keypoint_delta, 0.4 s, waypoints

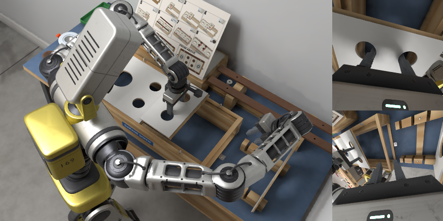R 337 1113 696, -41 86 31, 68 51 -52, 31. L 78 1219 897, 2 100 3, -61 4 -79, 62. Base. Camera 2208, 3 81 58, 100 -3 0

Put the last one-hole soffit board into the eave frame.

R550528460580556439592511430 L500499500506500508494501492 B500500500
